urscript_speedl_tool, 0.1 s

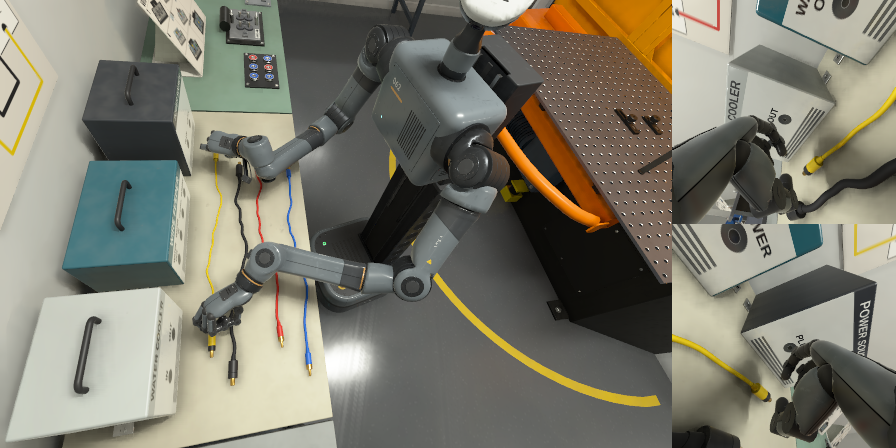R -237 840 725, -20 81 55, -95 -29 8, 13, tips 17 26 108, 26 67 109, 6 44 75, -13 40 66. L -139 830 155, -3 81 -59, 88 30 37, 14, tips 17 -25 108, 26 -67 109, 6 -44 75, -13 -40 67. Base. Camera 1719, 16 86 49, 98 -18 0

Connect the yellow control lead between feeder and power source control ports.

speedl(in_tool([0.009, 0.005, 0.009, 0.00, 0.00, 0.00]), a=5) # right
rq_move(220) # right
set_thumb([0.000, 0.000, 0.000]) # right
set_index([0.000, 0.000, 0.000]) # right
set_middle([0.000, 0.000, 0.000]) # right
set_ring([0.000, 0.000, 0.000]) # right
speedl(in_tool([0.021, -0.009, 0.021, 0.00, 0.00, 0.00]), a=5) # left
rq_move(219) # left
set_thumb([0.000, 0.000, 0.000]) # left
set_index([0.000, 0.000, 0.000]) # left
set_middle([0.000, 0.000, 0.000]) # left
set_ring([0.000, 0.000, 0.000]) # left
set_base([0.000, 0.000, 0.00])
